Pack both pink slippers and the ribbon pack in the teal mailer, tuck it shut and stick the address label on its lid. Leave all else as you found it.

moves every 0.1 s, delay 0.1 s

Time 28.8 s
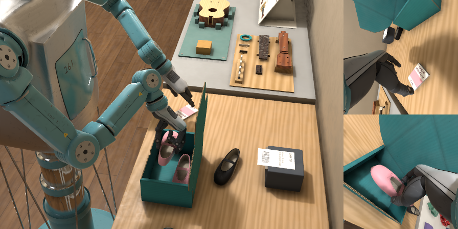C539 R501725491479595475596515478028t515517624i515575625m506545563e442691453 L514739574530591528431500573050t515498625i515409626m506457574e446663631

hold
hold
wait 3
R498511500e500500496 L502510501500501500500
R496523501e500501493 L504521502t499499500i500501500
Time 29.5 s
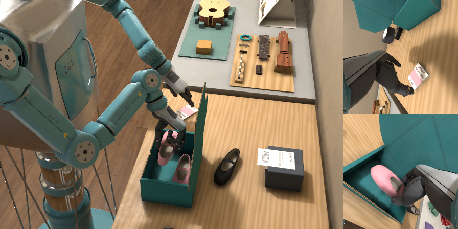C539 R501725492479595476596515478028t515517624i515575625m506545563e442691453 L514740573530591529431500573050t515498625i515409626m506457574e446663631

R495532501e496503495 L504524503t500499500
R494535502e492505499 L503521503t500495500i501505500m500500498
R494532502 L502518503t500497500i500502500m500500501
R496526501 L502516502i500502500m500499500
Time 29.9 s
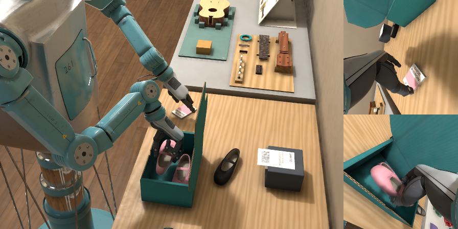C539 R499737492479595475596516478028t515517624i515575625m506545563e440692451 L516748575531591529432500573048t515497625i515411626m506457574e445668628

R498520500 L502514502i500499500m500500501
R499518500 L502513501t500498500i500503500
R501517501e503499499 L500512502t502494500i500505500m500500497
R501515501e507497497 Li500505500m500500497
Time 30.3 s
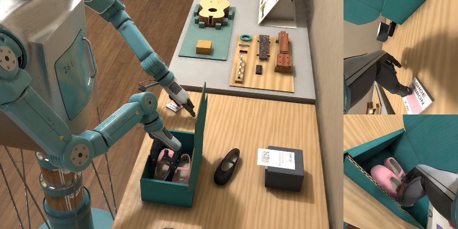C539 R497747492479595475596515478028t515517624i515575625m506545563e438693452 L516753575531591529432500573048t510497624i515412626m506456574e445671625

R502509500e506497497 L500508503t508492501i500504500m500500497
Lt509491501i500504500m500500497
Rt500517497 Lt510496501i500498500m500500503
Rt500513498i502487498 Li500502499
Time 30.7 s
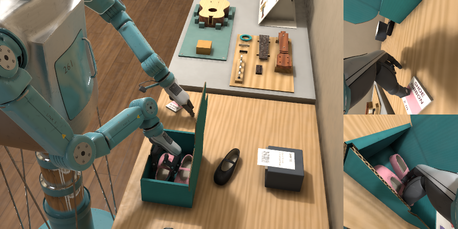C539 R497751492479595475596515478028t515517624i515575625m506545563e440692451 L516754575530590530432498573042t506495623i515418626m506456570e446671625

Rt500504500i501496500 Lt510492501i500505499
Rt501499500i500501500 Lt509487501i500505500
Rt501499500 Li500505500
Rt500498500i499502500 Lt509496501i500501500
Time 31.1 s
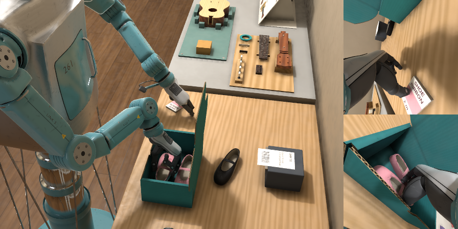C539 R497751492479595476596515478030t515516625i515576626m506545563e440692451 L516754575530590531432498573039t506494623i515422625m506456574e446671625

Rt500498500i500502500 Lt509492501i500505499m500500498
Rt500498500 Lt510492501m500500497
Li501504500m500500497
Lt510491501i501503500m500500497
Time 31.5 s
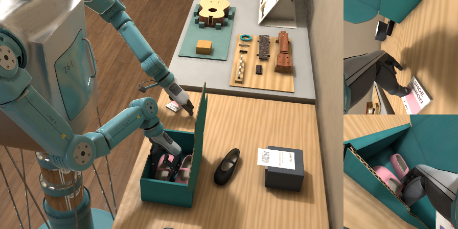C539 R498751492479595476596515478033t515514625i515578626m506545563e440692451 L516754575530590531432498573037t505493623i515427624m506456572e445671625

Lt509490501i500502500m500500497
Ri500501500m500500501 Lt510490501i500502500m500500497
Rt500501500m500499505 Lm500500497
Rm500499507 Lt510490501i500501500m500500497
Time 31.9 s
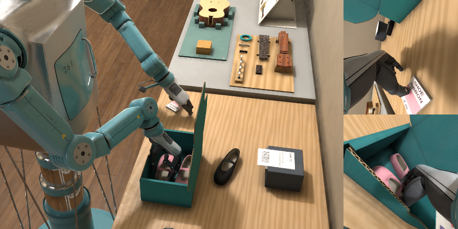C539 R497751492479595476596515478034t515513624i515579626m506545563e440692451 L516754575530590531432498573035t505493623i516429624m506456569e445671625

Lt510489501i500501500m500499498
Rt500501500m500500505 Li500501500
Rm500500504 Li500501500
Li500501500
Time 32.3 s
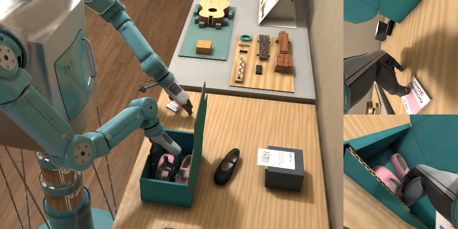C539 R497751492479595476596515478033t515514624i515579626m506544570e440692451 L516754575530590531432498573034t506493623i516431625m506456566e445671625

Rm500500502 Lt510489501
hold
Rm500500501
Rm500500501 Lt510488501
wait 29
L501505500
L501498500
